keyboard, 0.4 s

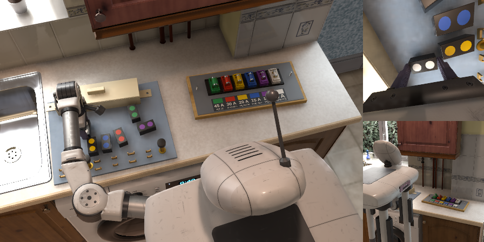R -362 1217 697, 0 100 1, 13 1 -99, 66. Base. Camera 1252, -1 86 51, 100 1 0

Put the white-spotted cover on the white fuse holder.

> f2 x9
